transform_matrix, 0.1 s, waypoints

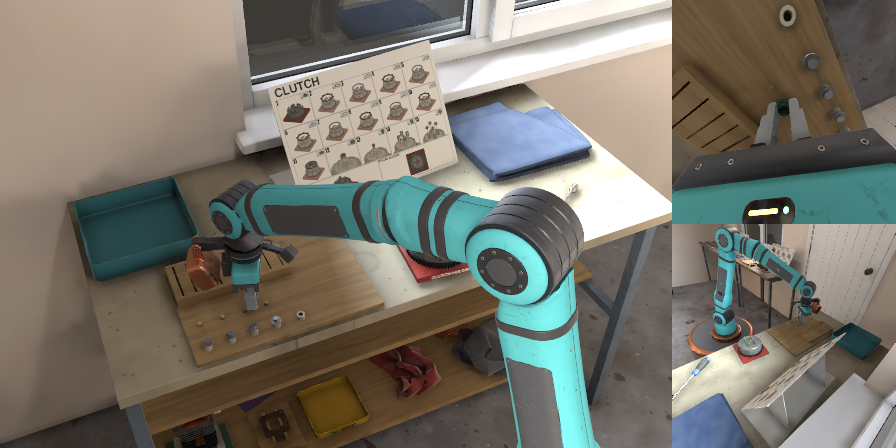R 721 115 42, 0 0 -100, -76 65 0, 16. Camera -161 671 1103, 57 -50 -65, -68 -74 -2
matrix: -0.645 -0.764 -0.001 0.721 -0.764 0.645 0.001 0.115 0.000 0.001 -1.000 0.042; gripper: 0.016

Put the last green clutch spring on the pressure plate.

matrix: -0.645 -0.764 0.000 0.709 -0.764 0.645 0.001 0.077 -0.001 0.001 -1.000 0.079; gripper: 0.000
